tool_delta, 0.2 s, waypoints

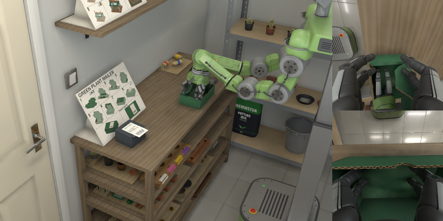R 253 1289 2145, -1 100 0, -47 0 -88, 96, tips 19 -56 147, 18 56 146, -18 56 147, -18 -57 146. L 176 1195 2012, -12 98 13, -87 -17 47, 56, tips 19 36 146, 18 -36 146, -18 -36 146, -18 42 147. Base. Camera 1306, 1 55 84, 100 -2 0

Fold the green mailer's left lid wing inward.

R503498513500501500501t500500500i500500501m500501500r500505502 L476500506481504502499t500499500i500501500m500500500r500489499 B500500500
